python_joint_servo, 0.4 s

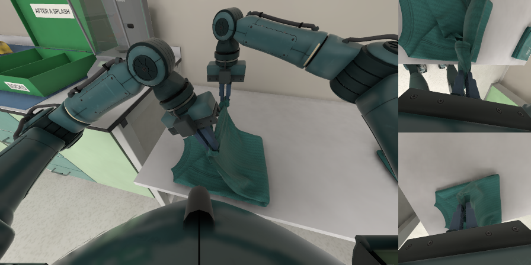R joints 101 18 -88 72 96 -104 69, 528 -91 206, -2 -10 -100, -24 -97 10, 7. L joints 75 24 -58 120 95 -89 81, 317 -29 210, -11 -50 -86, -20 -84 51, 7. Torso joints 255. Base. Head 0 46. Camera 110 0 465, 70 0 -72, 0 -100 0
right.servo_j([1.755, 0.306, -1.529, 1.253, 1.671, -1.808, 1.198])
right.gripper.move(0.007)
left.servo_j([1.303, 0.412, -1.016, 2.097, 1.663, -1.546, 1.407])
left.gripper.move(0.007)
torso.move(0.255)
base.move(0.000, 0.000, 0.000)
head.move(0.000, 0.799)

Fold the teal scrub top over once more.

right.servo_j([1.703, 0.165, -1.588, 1.133, 1.612, -1.809, 1.204])
left.servo_j([1.185, 0.540, -1.025, 2.156, 1.616, -1.496, 1.297])
left.gripper.move(0.004)
